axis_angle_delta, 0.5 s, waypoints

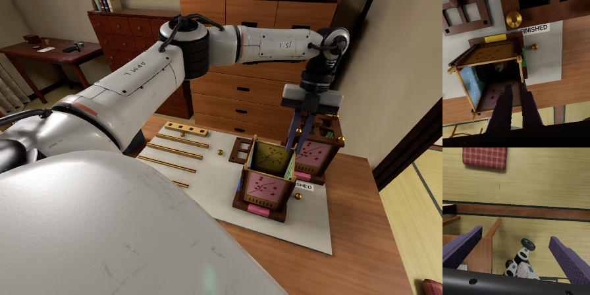R 400 -571 501, 0 0 -100, -91 -41 0, 128. L 530 185 254, -23 -12 -97, 45 -89 0, 15. Base. Head 46 45. Camera 126 59 622, 49 52 -70, 73 -69 0

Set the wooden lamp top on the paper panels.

right position: 0.1 0.0 0.0; rotation: -0.84 -0.04 0.55 0.2
left position: 6.5 14.5 -4.9; rotation: 0.46 -0.89 0.04 12.9; gripper: 4.2
base: 0.0 0.0 0.0
head: -0.2 0.0
